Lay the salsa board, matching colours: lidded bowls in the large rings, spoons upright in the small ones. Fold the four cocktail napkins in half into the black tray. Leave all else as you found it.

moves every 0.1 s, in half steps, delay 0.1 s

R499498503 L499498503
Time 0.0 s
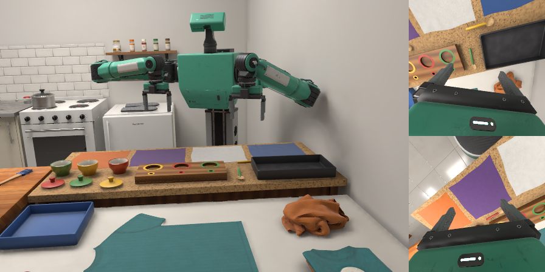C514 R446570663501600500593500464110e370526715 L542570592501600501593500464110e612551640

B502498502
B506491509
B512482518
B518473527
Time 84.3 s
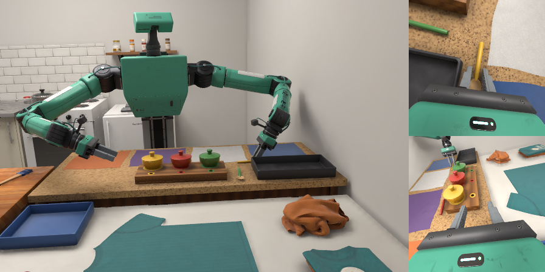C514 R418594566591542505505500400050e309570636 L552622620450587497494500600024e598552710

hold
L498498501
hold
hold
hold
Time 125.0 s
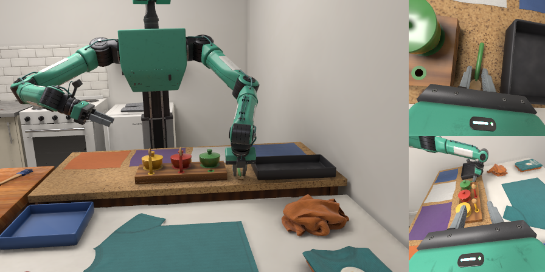C514 R417562566591542505505500400050e309538636 L533622581501587550600500498024e546544641

L502498504
hold
hold
L499498503
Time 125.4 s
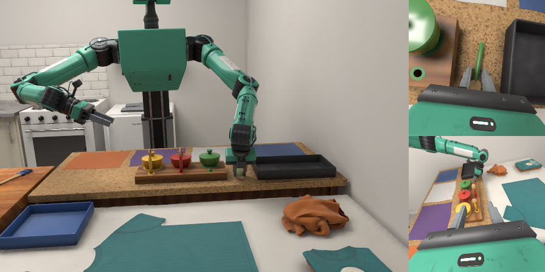C514 R417562566591542505505500400050e309538636 L533622581502587550600500498024e546544641

hold
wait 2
L502496504
hold
hold
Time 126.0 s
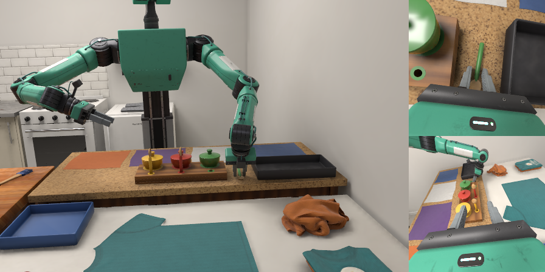C514 R417562566591542505505500400050e309538636 L533622581502587550600500498024e546544641

hold
L499498503500500500476
hold
hold
hold
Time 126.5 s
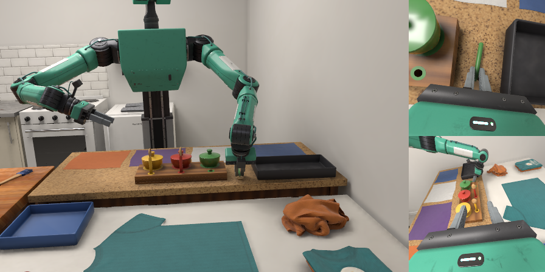C514 R417562566591542505505500400050e309538636 L533622581502587550600500498010e546544641

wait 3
L502472504
L502444504
L502414504
L500396504499500503500
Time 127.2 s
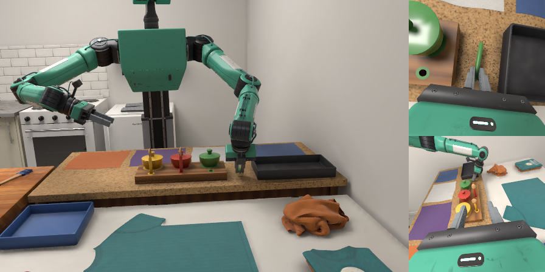C514 R417562566591542505505500400050e309538636 L533615581502587550600499498010e551541642

L499394503496504506500e538448501
L497406499493508510500e537436499
L495432498487516515500e536442502
L490460498483520521500e532468512
